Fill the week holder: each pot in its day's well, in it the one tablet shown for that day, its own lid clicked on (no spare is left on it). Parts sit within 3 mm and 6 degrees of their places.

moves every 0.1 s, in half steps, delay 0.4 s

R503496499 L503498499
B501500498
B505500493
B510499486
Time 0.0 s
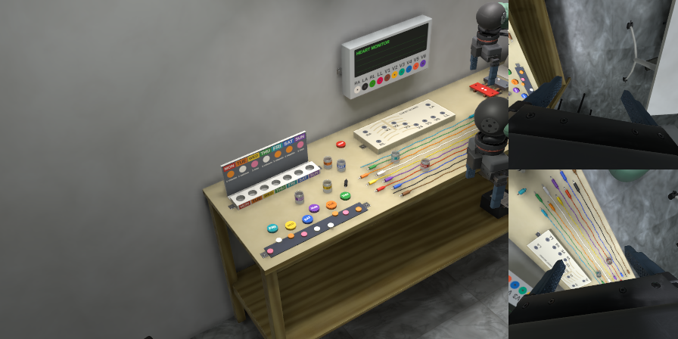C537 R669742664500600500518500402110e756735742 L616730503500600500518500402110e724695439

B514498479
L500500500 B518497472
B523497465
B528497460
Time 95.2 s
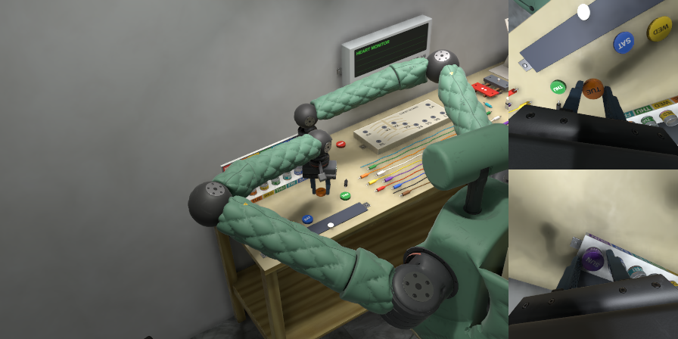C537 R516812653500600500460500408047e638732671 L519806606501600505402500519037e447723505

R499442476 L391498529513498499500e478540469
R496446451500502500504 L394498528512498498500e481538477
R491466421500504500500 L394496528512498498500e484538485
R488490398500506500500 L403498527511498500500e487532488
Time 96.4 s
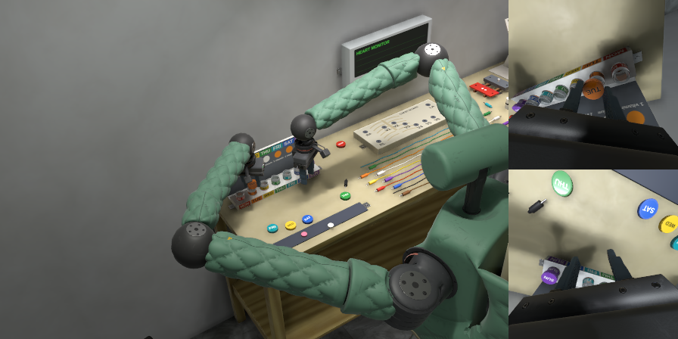C537 R512803619500600501454501411051e627721665 L461805622504597525401500517037e436738484

R493534428499504502500e441514487
R497538449e454520492
R501536472497502501500e468522498 L504498502
R503528488e480522502
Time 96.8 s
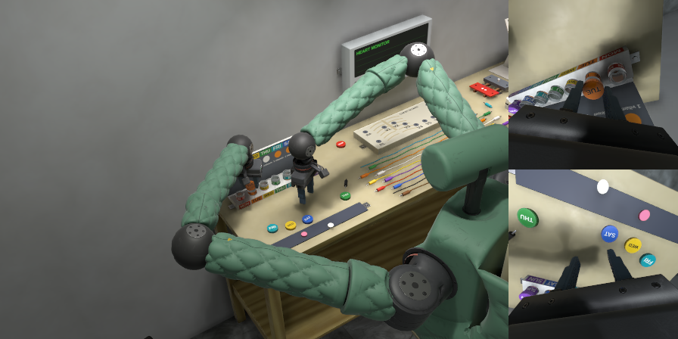C537 R509806596501600501450501414051e614717660 L460807623504597525401500516037e436739485

R503516497500502500500e486518503
R503508499
hold
R502498501
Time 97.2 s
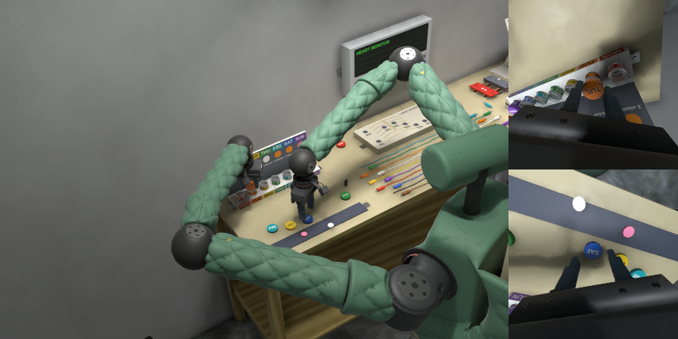C537 R508814587500600500448500415051e605718657 L460807623504597525401500516037e436740485

hold
hold
hold
hold
R504498502 L504496502
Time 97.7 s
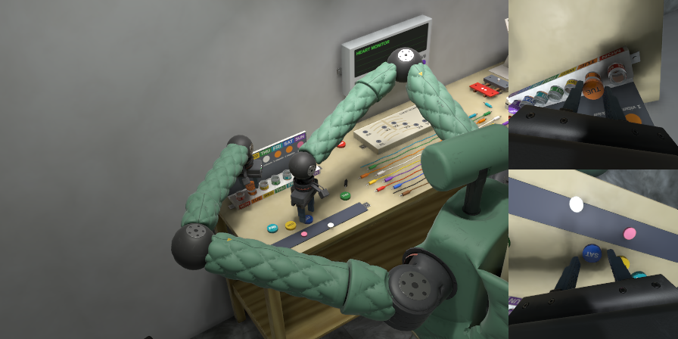C537 R508816587501600500447500415051e604719657 L460807623504597525401500516037e436739485

L506496502
R504498502
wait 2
L503506499
L503512499
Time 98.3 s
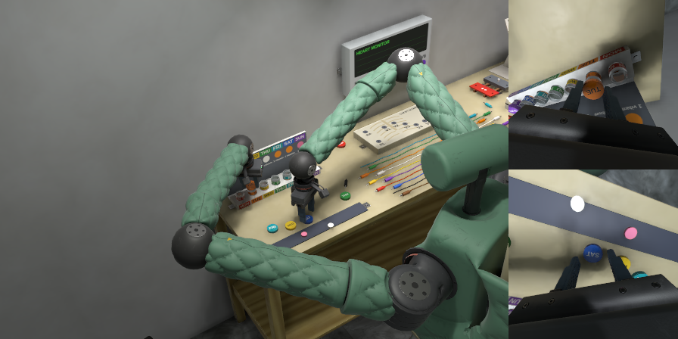C537 R508816587501600500447500415051e604719657 L460807623504597525401500516037e436739485

L503512503
L505504509
L505502509488500502500
L503502503474500505500
L504504502465500507500e527482578
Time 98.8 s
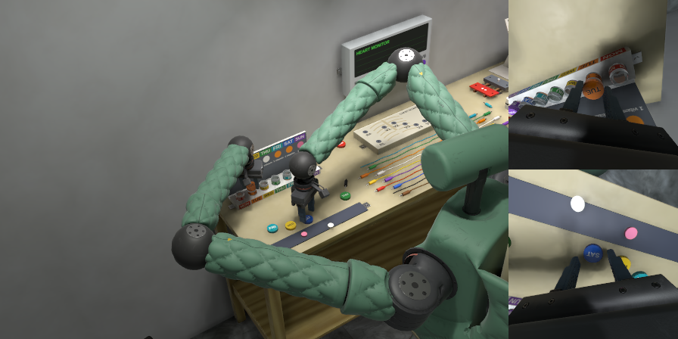C537 R508816587501600500447500415051e604719657 L460809623504597525401500516037e436740485

L503504497465500507500
L503502497476500505500
hold
L501500498
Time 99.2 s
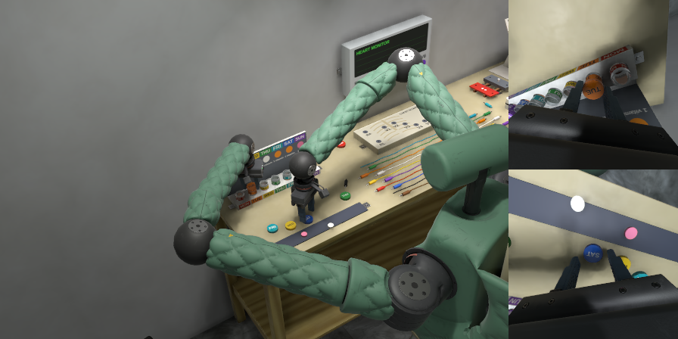C537 R508816587501600500447500415051e604719657 L460810624502599514401500516037e439738495

hold
L501502498
L501512498
L501524498
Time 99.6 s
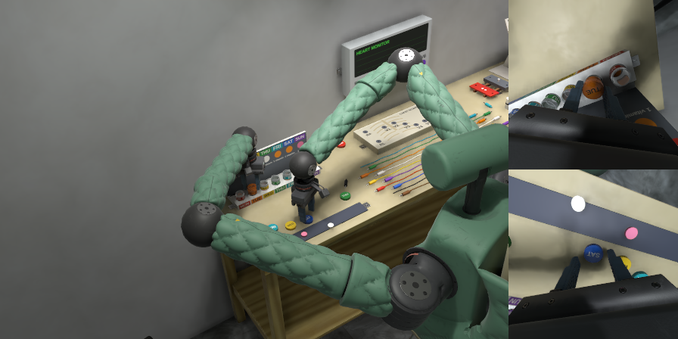C537 R508816587500600500447500415051e604719657 L461811624500600500401500516037e441736500

L501532498
L501538498
L501538498
L501528498
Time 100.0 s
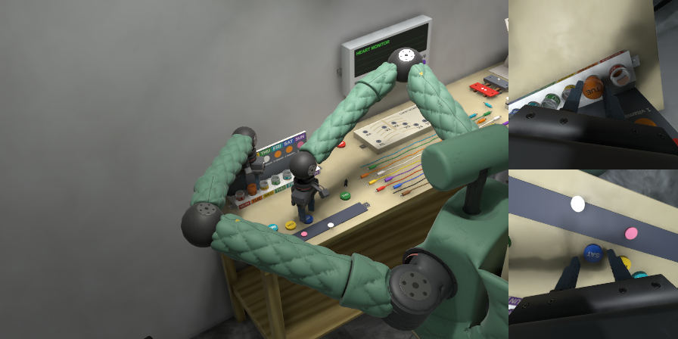C537 R508816587500600500447500415051e604719657 L461811624500600500401500516037e441736500

L501508498e503504510
L501486498
L501478498
L503476497
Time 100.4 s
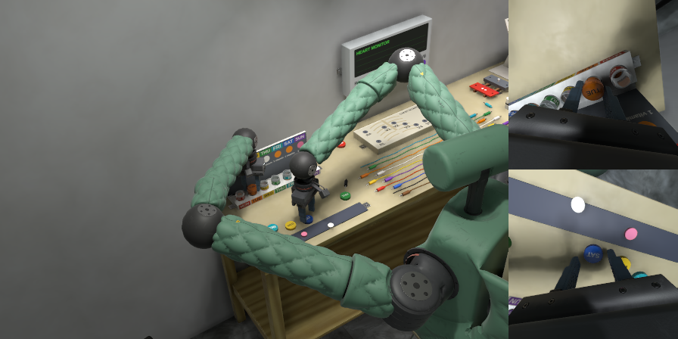C537 R508816587500600500447500415051e604719657 L461812624500600500401500516037e440737501

L505482498
hold
L503496499
hold
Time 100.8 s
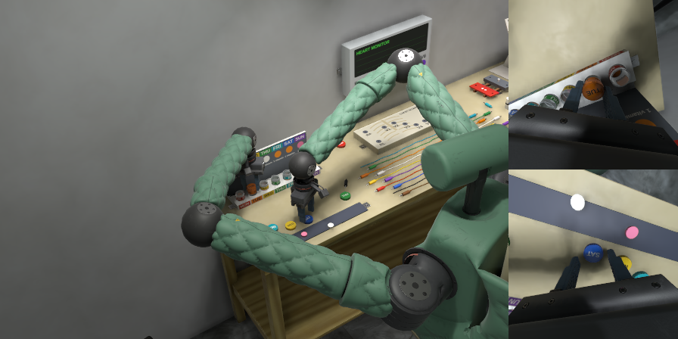C537 R508817587501600500447500415051e604719657 L460811624500600499401500516037e441736500

hold
hold
R503506499
R503516499
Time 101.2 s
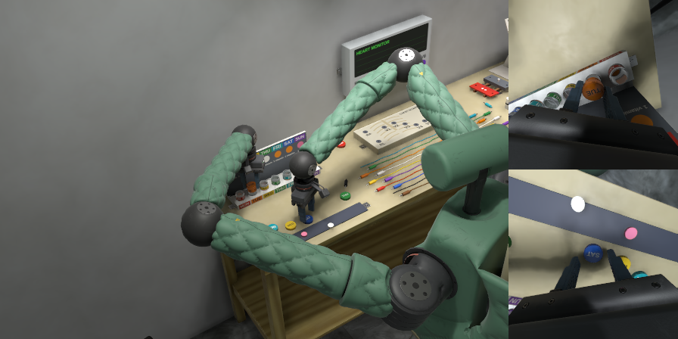C537 R508816587500600500447500415051e604719657 L460809624500600500401500516037e441735500

R504522500
R504522500
R503512499
hold
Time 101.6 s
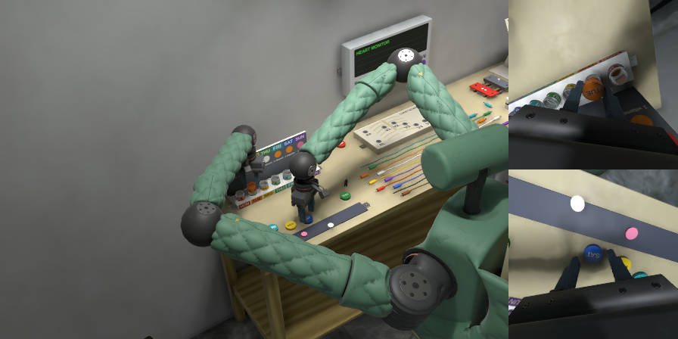C537 R508817587500600500447500415051e604719657 L460809624500600500401500516037e441735500

hold
R503498499500500500475
hold
hold
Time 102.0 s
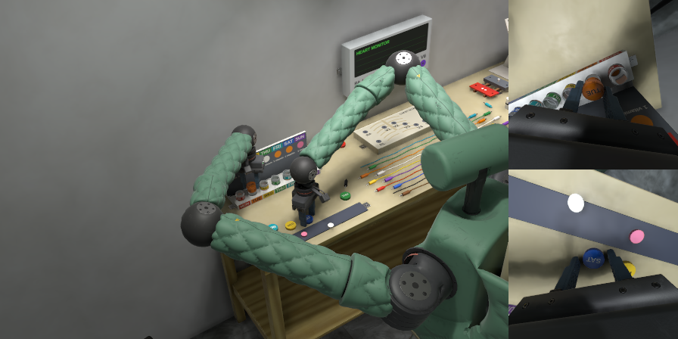C537 R508821587501600500447500415051e603722658 L460809624500600500401500516037e441735500

hold
hold
hold
L503504499
L502516501
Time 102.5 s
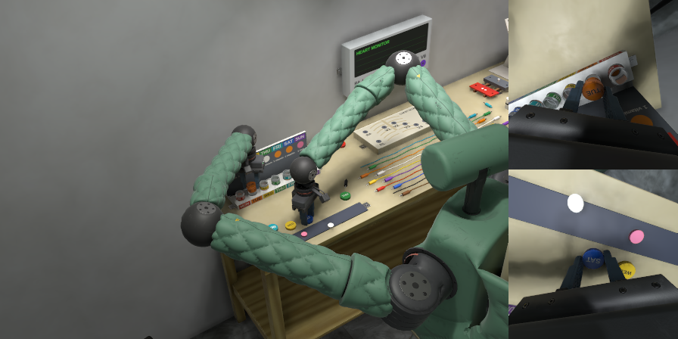C537 R508821587501600500447501415037e603722658 L460809624500600500401500516037e441735500

R503488499 L502518501
R502472501501498503500 L503510499
R502448512 L503500499500500500510
R501426530504496506500e537478504
R499426560505496509500e552480510
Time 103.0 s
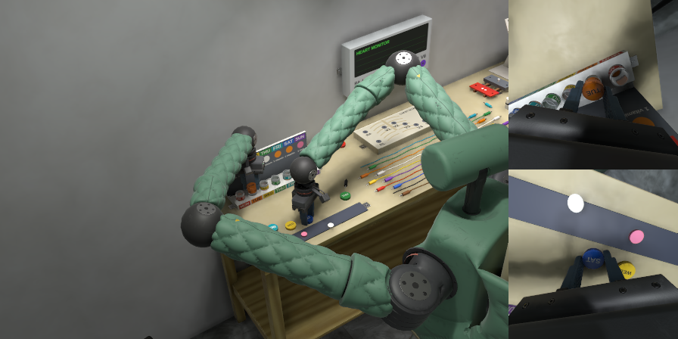C537 R508821587501600500447501415037e603722658 L460811624500600500401500516037e441736500

R498446585506494511500e561498520
R497470607506494511500e562516527
R496488615508492512500e561526529
R498496611507492514500e556532527 L503484499
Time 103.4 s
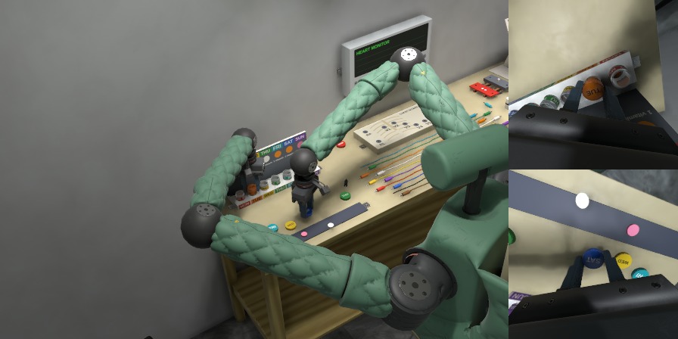C537 R508810591497600502449500414037e611716658 L460812624500600500401500516046e440737500

R497496613507492514500e556534527 L502464496
R499496610508494512500e549534524 L515448480500502500504
R498498605506494511500e541534521 L537450452e497478471
R496498594504494510500e532532517 L556464426e493480454
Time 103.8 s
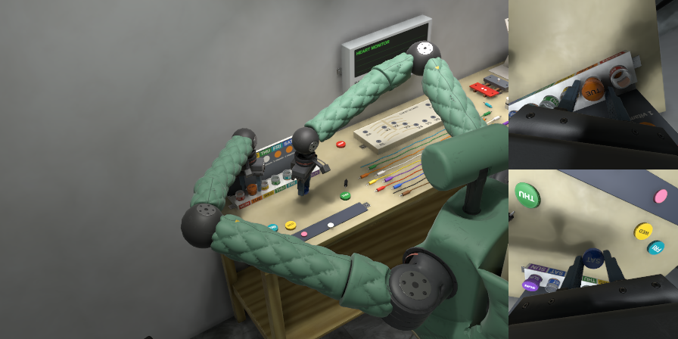C537 R507805610490599505453500412037e621718662 L460813624500600500401500516047e440737500

R496496578505496509500 L567480411500502500500e490488446
R496496557 L568492407e488496445
R497498540503498503500 L569498405500502500500e488500445
R499502523 L571502406e490500451
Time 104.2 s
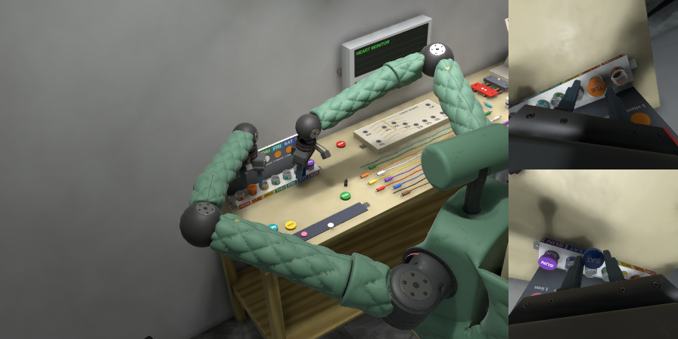C537 R506805636480598509458500409037e636724668 L465804618500600500401500517051e440731493

R501510509 L570512408498502499500e490504455
R502510501 L565526414e489512463
R501506498 L556548426499502497500e489524474
L540556449
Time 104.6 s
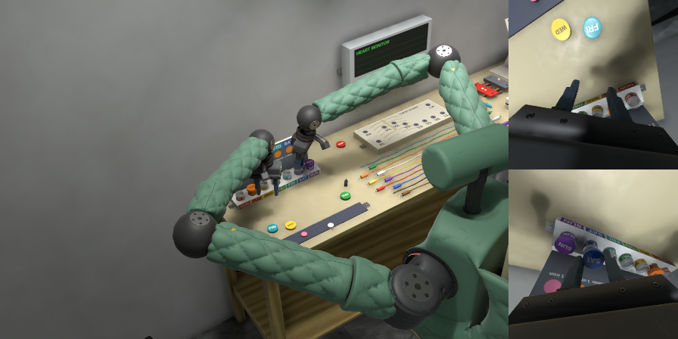C537 R505804646477597510460500408037e639726669 L478802602499600500402499518051e438729482

L522550472
R501498498 L509534489500502500500
L504520495
hold
